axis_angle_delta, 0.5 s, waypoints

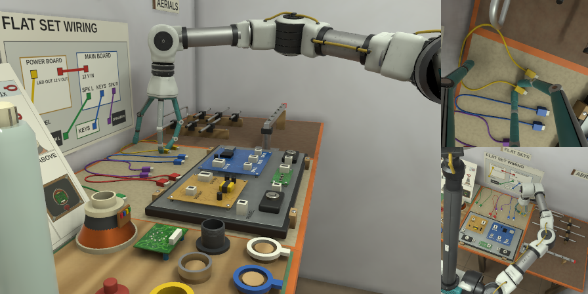R 788 -168 755, 7 -2 -100, -99 15 -7, 69, tips 0 -96 200, 12 7 201, -12 7 201. Base. Camera 321 669 1042, 32 -90 -29, -94 -33 1

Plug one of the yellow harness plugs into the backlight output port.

position: 0.0 0.0 0.0; gripper: 6.2; index: -2.1 -0.8 -0.7; middle: 2.0 -0.7 -0.7
base: 0.0 0.0 0.0
